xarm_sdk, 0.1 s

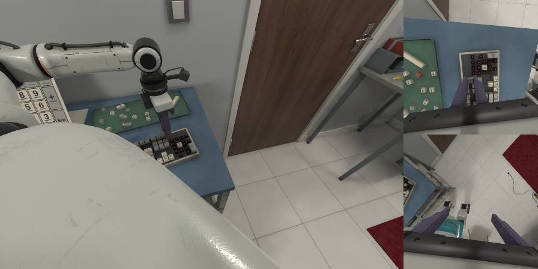R 314 -201 1265, 0 0 -100, 0 -100 0, 128. L 336 401 922, 1 0 -100, -36 -93 -1, 17. Base. Head 41 49. Camera 129 51 1337, 50 44 -75, 66 -75 0
right.set_servo_cartesian([314.5, -200.6, 1265.2, 180.0, 0.0, 0.0])
right.set_gripper_position(850)
left.set_servo_cartesian([336.4, 400.9, 921.7, -179.7, -0.3, -21.0])
left.set_gripper_position(116)
base.move(0.0, 0.0, 0.0)
head.move(41.2, 48.7)

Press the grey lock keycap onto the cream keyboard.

right.set_servo_cartesian([314.4, -200.5, 1265.1, 180.0, 0.0, 0.0])
left.set_servo_cartesian([340.2, 388.9, 913.4, -179.9, -0.2, -24.8])
left.set_gripper_position(61)
base.move(-0.2, 0.0, 0.0)
